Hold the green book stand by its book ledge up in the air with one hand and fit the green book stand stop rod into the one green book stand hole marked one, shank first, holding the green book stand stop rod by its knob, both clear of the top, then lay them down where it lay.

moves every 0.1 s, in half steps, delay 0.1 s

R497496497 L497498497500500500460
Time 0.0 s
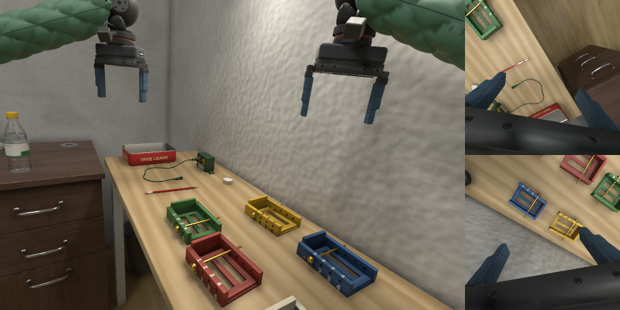C517 R551512368500600500402500519110e605510267 L427517414500600500402500519110e326514358

L507504495500504500460e509500502
L520516488500512500460e513488503
L541528479500522500460e511472499
L557542472500530500468e517458498
L567548469501534498500e523448498
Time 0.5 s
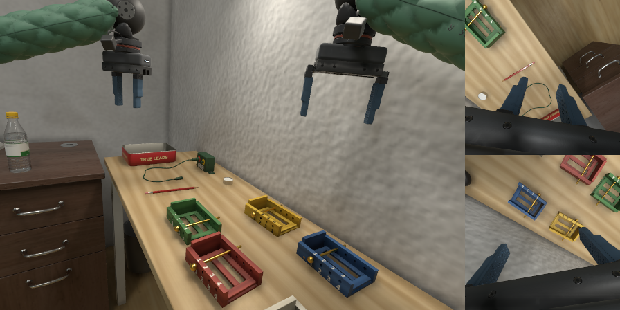C517 R551512368500600500402500519110e605510267 L433522411499600500405500530036e327510357

L569552469501536498500e537466505
L569552469501536498500e548500514
L568554468498536499500e556526520
L568556468498536499500e556534520
L571560467500536500500
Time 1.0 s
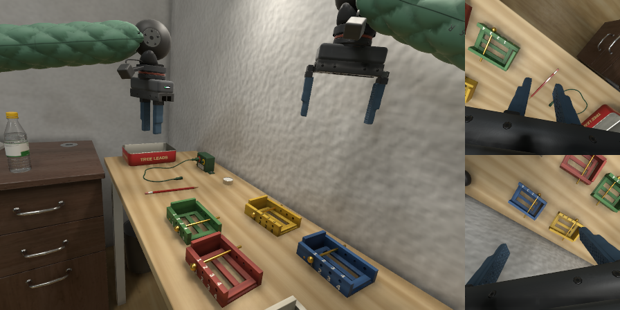C517 R551512368500600500402500519110e605510267 L452536403500600500419500559035e334504358

L567562469501534498500
L565570468501534498500
L554580472500530497500e550546515
L542586480500522500500
L526576488500514500500
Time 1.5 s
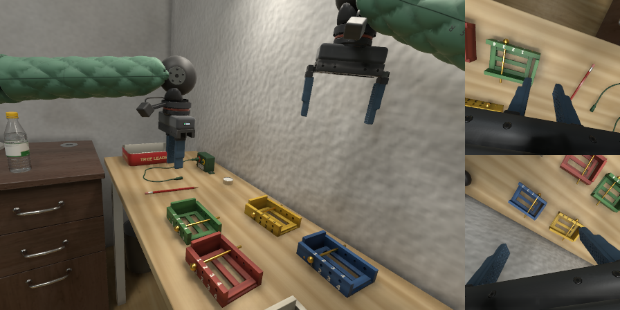C517 R551512368500600500402500519110e605510267 L468556396500600500440500580035e346513362

L511554493
L500526497501502498500
hold
R497496497 L497498497
hold
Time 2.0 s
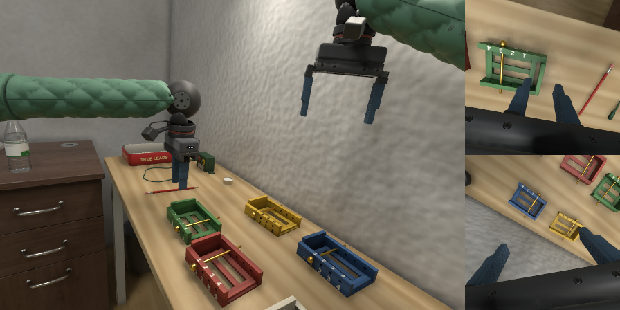C517 R551512368500600500402500519110e605510267 L471566395500600500444500583035e348520363

L498498499
hold
hold
L495494496
hold
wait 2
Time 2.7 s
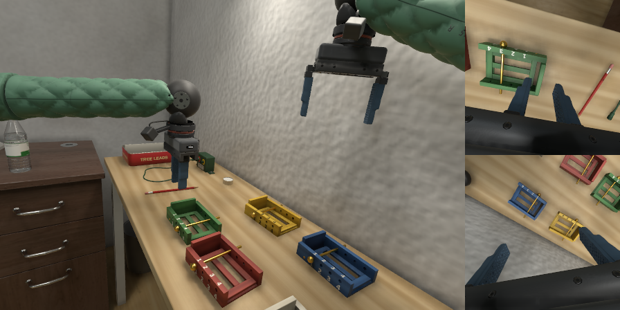C517 R551512368500600500402500519110e605510267 L471566395500600500444500583035e348520363

L500512500
L500528500
L500548500
L501560498500498500500e513534503
L501562498
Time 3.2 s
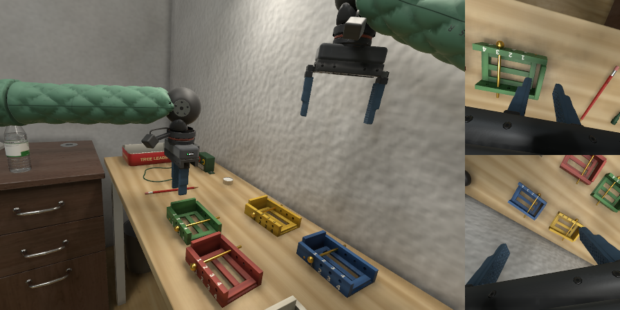C517 R551512368500600500402500519110e605510267 L471572395500600500444500583035e348523363

L498550499
L498532499
L497520497
L500508497
hold
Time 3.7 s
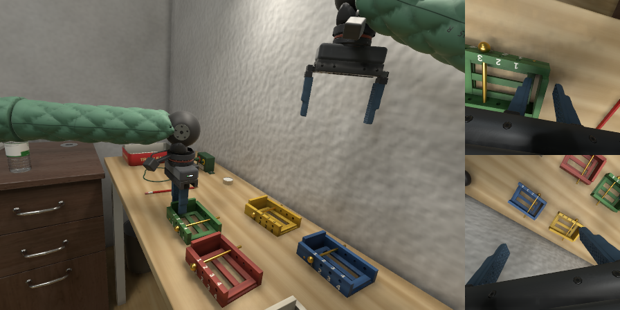C517 R551512368500600500402500519110e604511268 L471584395500600500443500582035e349529363

hold
L498496499500500500466
hold
hold
hold
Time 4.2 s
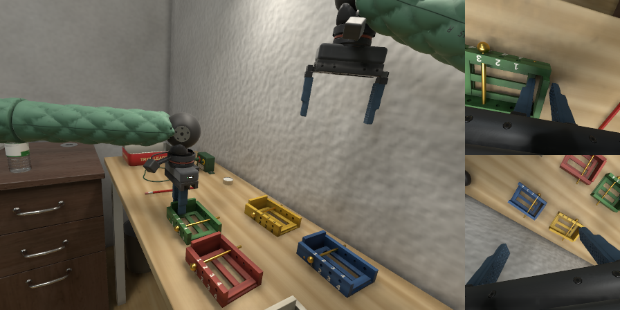C517 R551512368500600500402500519110e604511268 L472585395500600500443500582014e349529363

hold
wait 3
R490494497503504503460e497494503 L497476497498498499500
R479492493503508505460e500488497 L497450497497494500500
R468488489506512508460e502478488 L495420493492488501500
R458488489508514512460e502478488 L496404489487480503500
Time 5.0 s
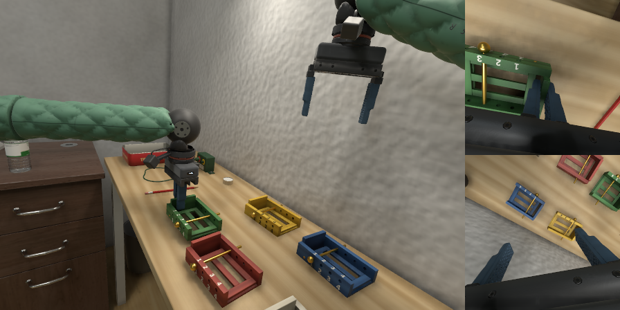C517 R549511368498600501402498522087e605509266 L471581395500600499442500581009e349527363

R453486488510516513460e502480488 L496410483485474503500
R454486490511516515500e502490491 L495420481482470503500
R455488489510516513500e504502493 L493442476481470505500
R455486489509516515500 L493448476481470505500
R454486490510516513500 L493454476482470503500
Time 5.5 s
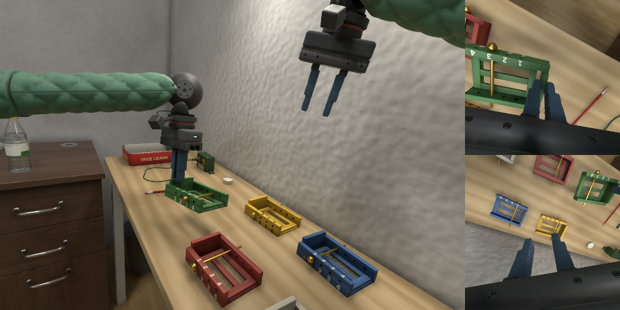C517 R538509365488599511407485534029e606504261 L470560391498599485424509565000e350519363

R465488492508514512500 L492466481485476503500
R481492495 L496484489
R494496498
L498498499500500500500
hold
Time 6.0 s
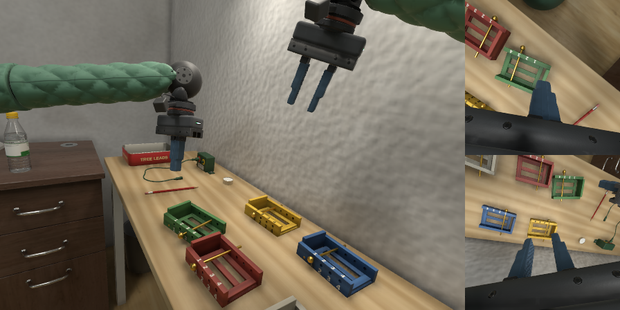C517 R532507364482597517412476542029e607505260 L470554387499597475415513551000e350518363

hold
R497496497 L498498499506504499534
L498500499514508499500
L500502500520512498500
L499510502525516498500
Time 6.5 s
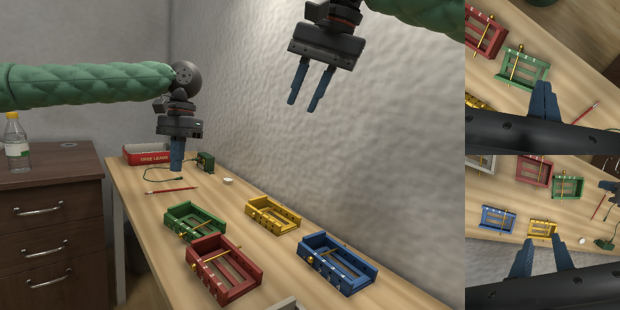C517 R532507364481597517412476542029e607505260 L470554387499598479416510554010e350517363

L500530503528516497500
L500548503525514498500
L499548502516510500500
L498534499506504499500
L498518499e504508501
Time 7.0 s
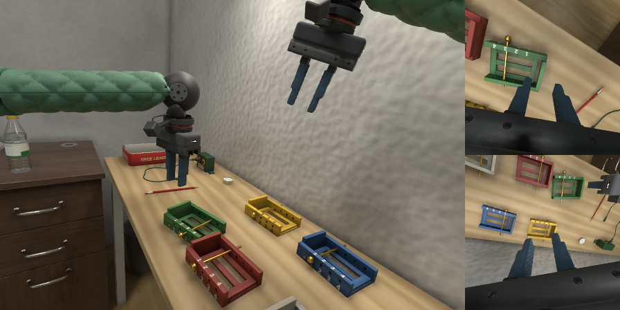C517 R532507364481597517412476542029e607505260 L470563388499600500424500565034e347519363

Le509506502
hold
hold
L497512497
L498530499
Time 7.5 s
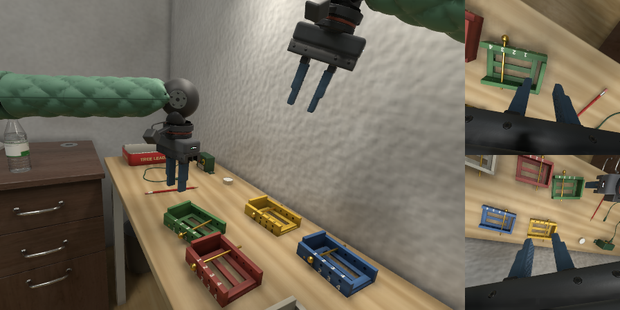C517 R532507364481597517412476542029e607505260 L470565388500600500424500565034e347519363

L498550499
L500562497
L500562497e506538502
L498552496e509526502
L497538497e509524502
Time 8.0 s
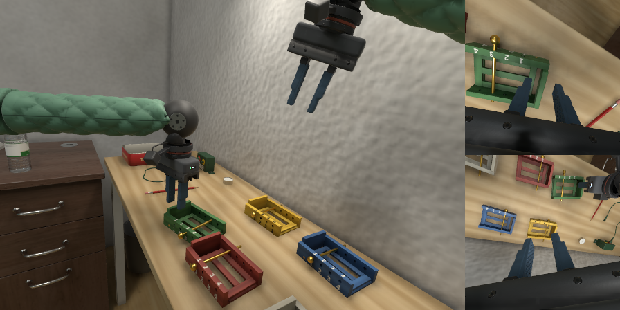C517 R532508364482597517412476542029e607505260 L471578388500600500424500565034e347526363

L498522499
hold
hold
hold
L498498499500500500466
hold
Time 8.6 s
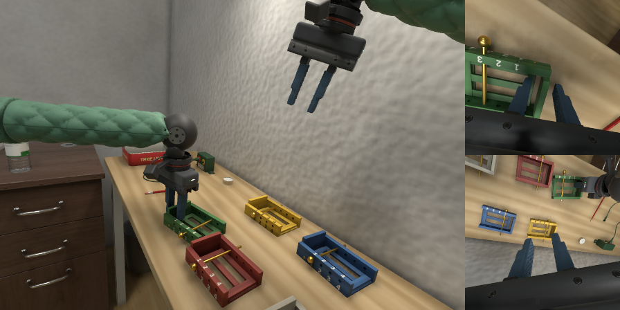C517 R532508364481597517412476542029e607505260 L471585388500600500424500565034e347529363

hold
L497496497
hold
hold
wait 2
R490494497502504501500 L498474499
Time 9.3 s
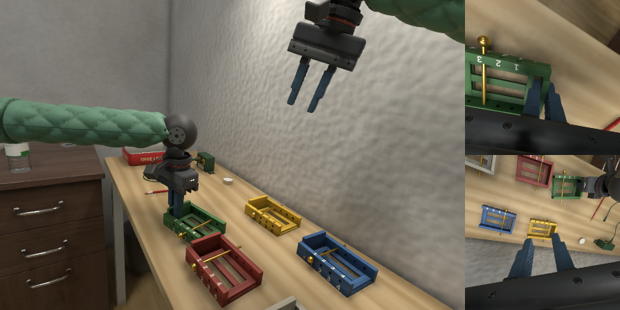C517 R532507364481597517412476542029e607505260 L470585388499600500424500565009e347529363

R483492496503506505500 L500448497497496500500
R474490491506510508500 L498416493492488501500
R469490490508512509500 L496400489487482500500e513464500
R464488491508514512500 L494400485482474500500e513468500
R462488492508514512500 L494416482479470501500e517478501
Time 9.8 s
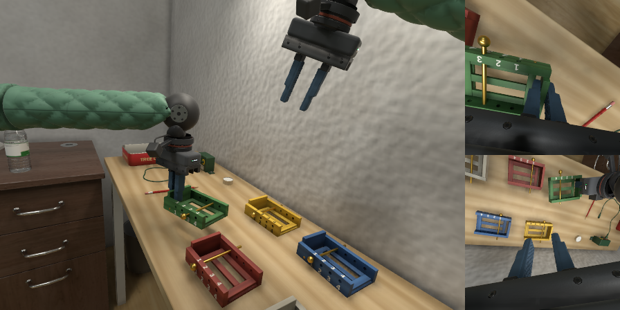C517 R528506363478595522417470546029e608505259 L470570387499600495419502559009e347523363

R464488494507514511500 L495436478477470502500e513488500
R465488492507512511500 L495442478477470502500
R465486492508512512500 L495448478477470502500
R466486491510514510500 L495452478476468501500
R464488491510514510500 L493454476476468501500
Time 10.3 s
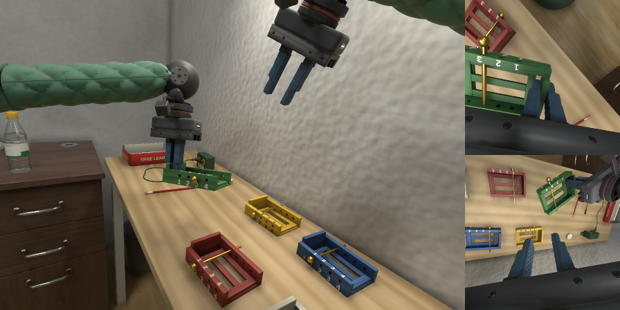C517 R519504362472591531426459553029e608506257 L470553382501597475406510534009e348517362

R464488491508514512500 L493456476477470502500
R464490494508514512500e500500500 L495456478479470501500
R465490495507514511500 L497456479479470501500
R464490494507512511500 L497456479477470499500
R464492496508512512500 L497456479476470501500
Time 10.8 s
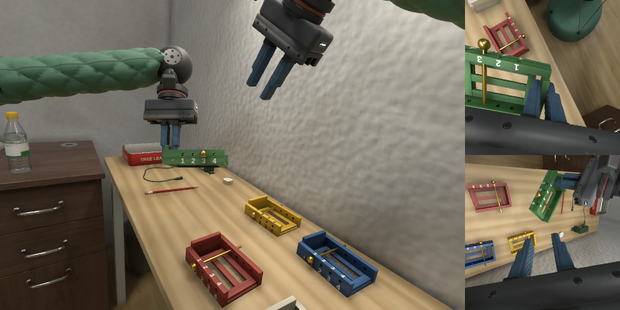C517 R510502360468585542438448559029e609505256 L469542376509590458401512503009e345516362

R464496499510514510500 L497456479477468502500e491496498
R463496501510514510500 L497456479477468502500
R462500502508514512500 L497454479479470501500
R462504505508514512500 L497454479477470499500
R461512512507512511500 L498454480477470499500
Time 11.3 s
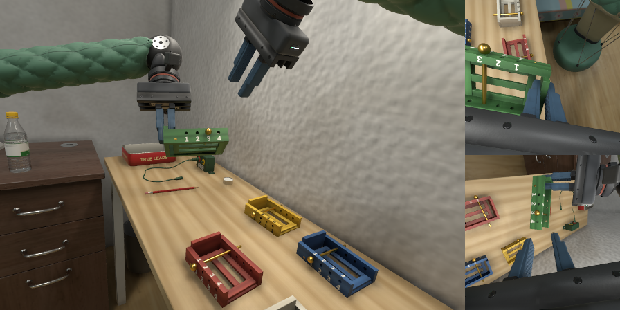C517 R501501361466578552452438561029e608506257 L468531371521580444404507473009e340515361

R464518519508512509500 L497458482479470501500
R466526526508512509500 L497466485483478502500
R470528527506510508500e493514525 L496476489489486501500
R479522522e492510522
R486514514502502501500 L497494497
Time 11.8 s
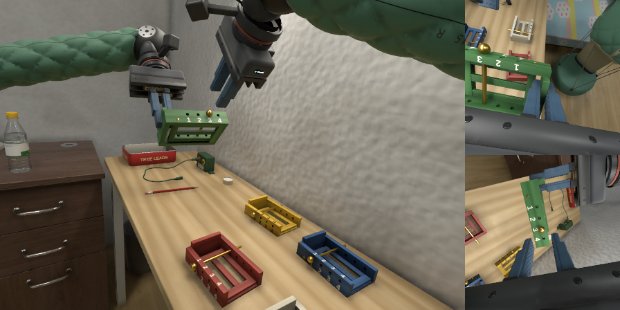C517 R493507366465571561464430562029e607508262 L468522367533571438412499452009e335514360

R493506505502502501500
L498496499
hold
hold
hold
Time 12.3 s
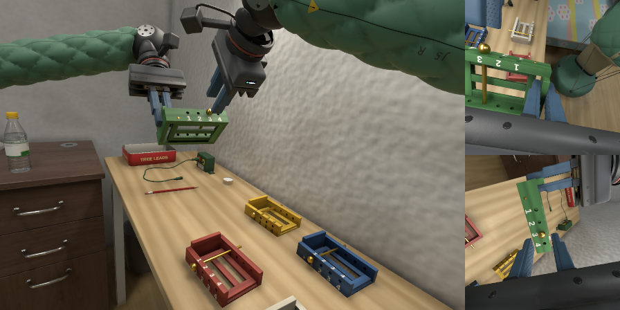C517 R491510369465570562466429562029e606509263 L468522367533571438412499452009e335514360

hold
R497496497
R497494497
hold
L497496497
R497496497
hold
R497496497500500500495
R494502501
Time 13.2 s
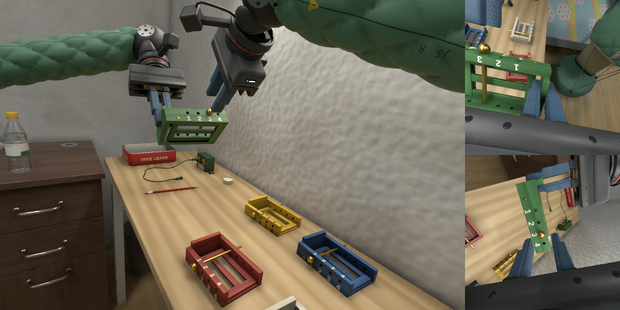C517 R491509368465570562466429562029e606508263 L468522367533571438412499452009e335514360

R495508503499500502500
R492514509
R491516514
R489514514
R487512513
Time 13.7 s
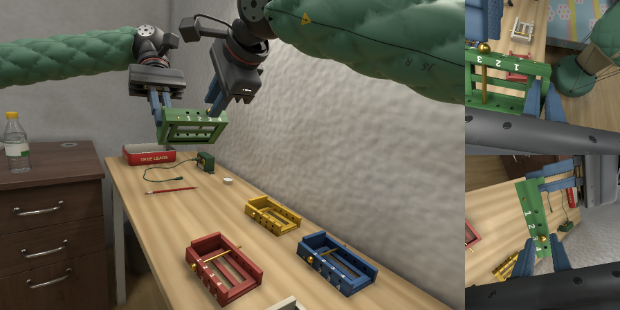C517 R490513371465571561466429562024e606510265 L468522367533571438412499452009e334514360

R490508510
R493506505
hold
hold
R498496499502502501476
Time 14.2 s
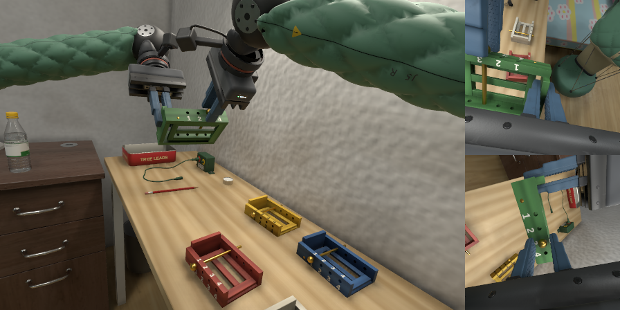C517 R489515373465571561466429562024e605511267 L468522367533571438412499452009e335514360

hold
hold
hold
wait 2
R498490493
R503484487
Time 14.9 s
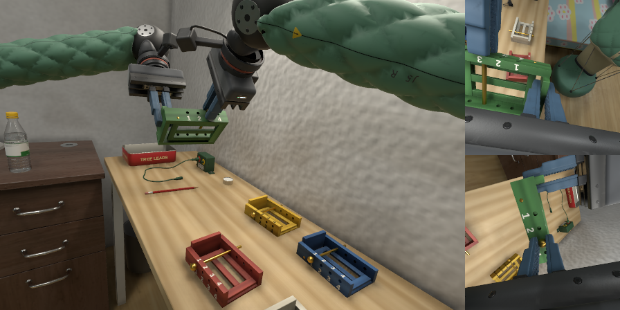C517 R489515373465570562467429562012e605511267 L468522367534571438412499452009e334514360

R510470475
R518458463
R524444452e514488467
R526440446e513482462
R526438446
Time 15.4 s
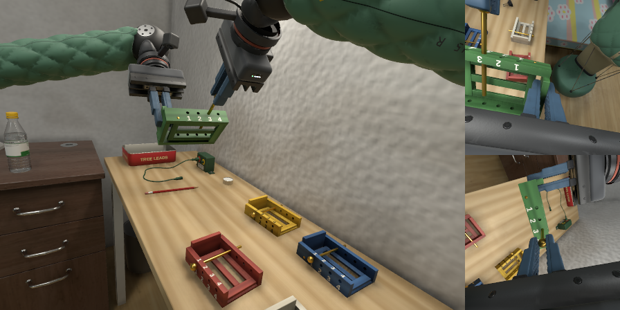C517 R493506365465570562468428562012e607509261 L468522367534571438412499452009e334514360

R525442451
R518454463
R508466471
R496476473
R483484473
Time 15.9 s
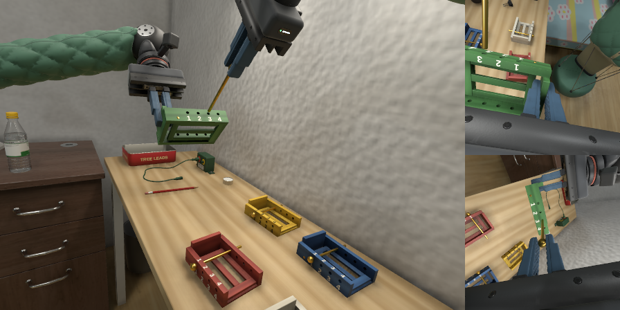C517 R498494354465570562468429562012e610505252 L468522367533571438412499452009e334515360

R468490473
R458492473
R461496481
R470502489
R481506498500498500500
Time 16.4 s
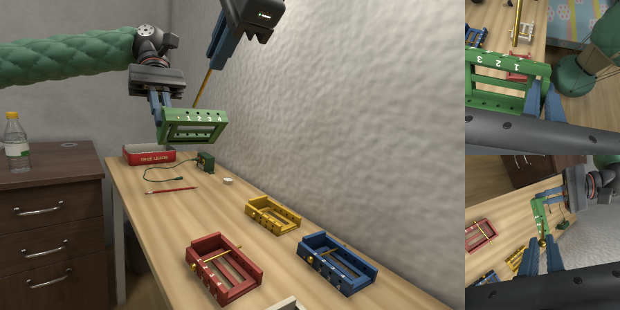C517 R491493349465570562467429562012e609502254 L468522367534571438412499452009e335515360

R489506504
R492506506e497504510
R493504505e496500507
hold
hold
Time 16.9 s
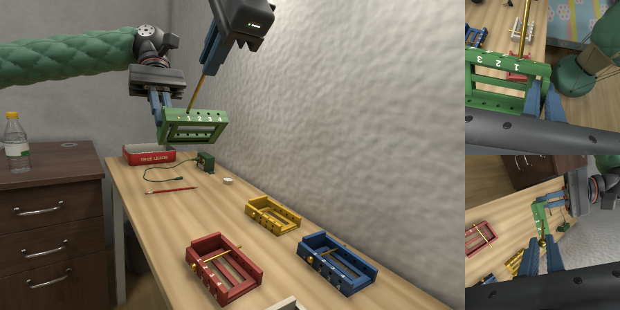C517 R489495350465570562467429562012e608502256 L468522367533571438412499452009e335514360

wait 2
R497498500
R497500500
R496500502
R496500502
R493502502
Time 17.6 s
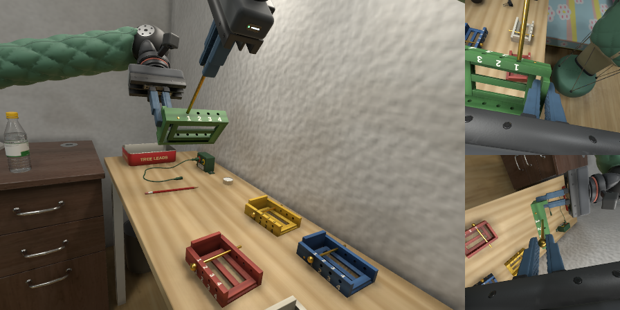C517 R489496351465570562467429562012e608502256 L468522367533571438412499452009e335515360

R493502502
R495502503
R496500502
hold
hold
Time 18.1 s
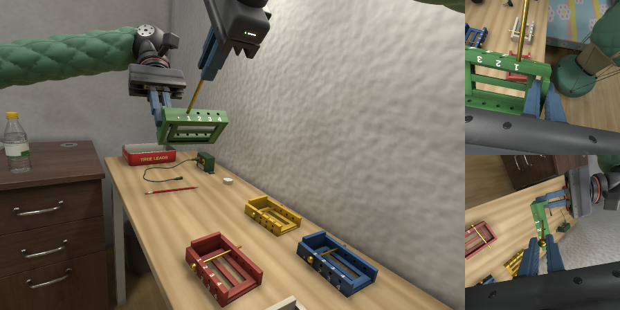C517 R488497352465570562467429562012e608502257 L468522367534571438412499452009e335515360

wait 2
R492506506
R487516515
R483526524
R479532529
R476536532
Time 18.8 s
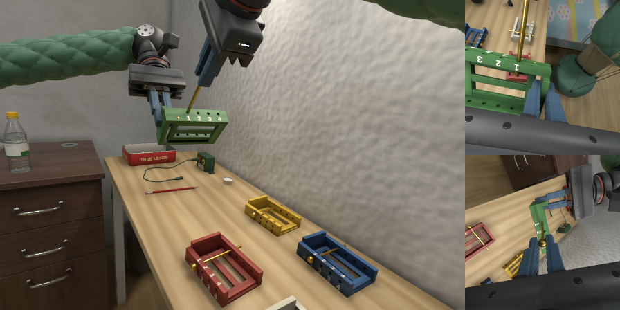C517 R486500355465570562467429562012e607503260 L468522367534571438412499452009e335515360

R476534532
R481526523498500499500
R487516515
hold
hold
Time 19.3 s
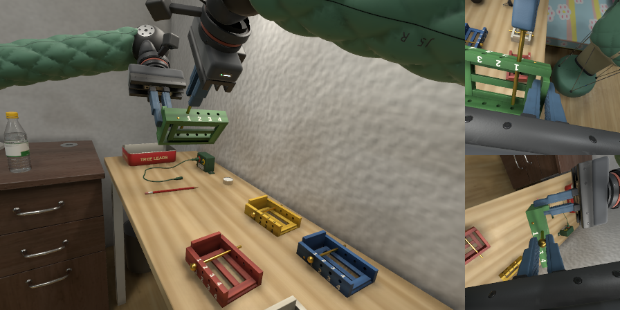C517 R482509363465571561467430563012e604506267 L468522367533571438412499452009e335514360

R497496497
hold
hold
hold
R498498499503500500500
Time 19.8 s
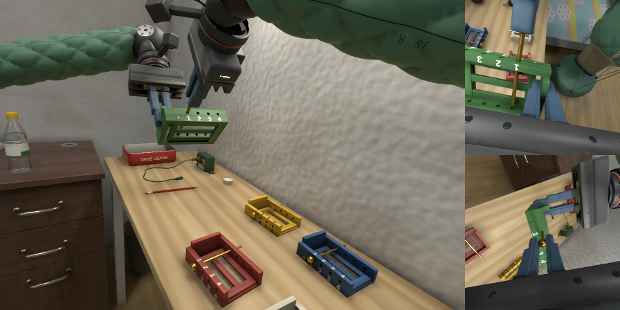C517 R482509363465571561467430563012e604506267 L468522367534571438412499452009e334514360

R498498499503500503500
R497500500
R494500501502500501500
R493502502
R493502502
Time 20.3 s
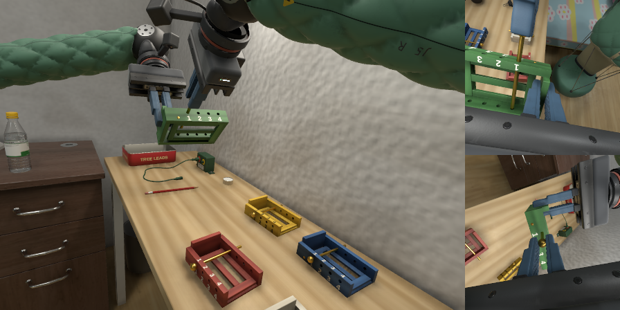C517 R482510363464570562467428561012e604507267 L468522367534571438412499452009e334514360

R495502503
R493504505
R492506506e494500511
R493504505e495502509
R493502505
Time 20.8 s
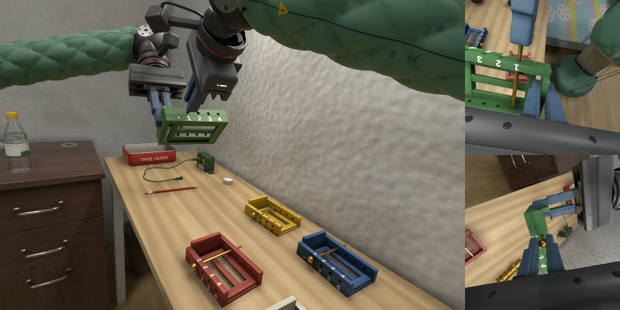C517 R481511365464569562467428561012e604507268 L468522367534571438412499452009e335514360

R493504505
R493504505
R493504505
R493504505
R493504505
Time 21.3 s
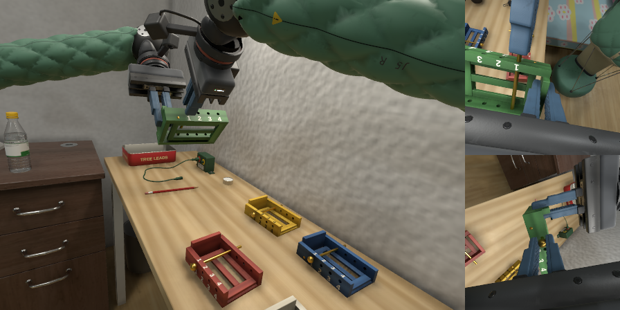C517 R480513366464569562467428561012e603507269 L468522367534571438412499452009e334515360

R493504505
R493504505
R493502502
hold
hold
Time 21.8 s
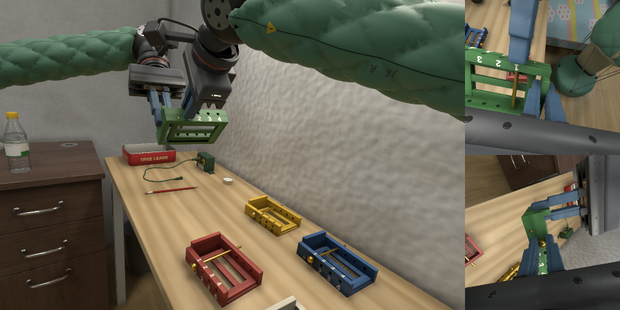C517 R479515368464569562467428561012e602508271 L468522367534571438412499452009e334515360

R497498497500500500516
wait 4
R498496499
hold
hold
hold
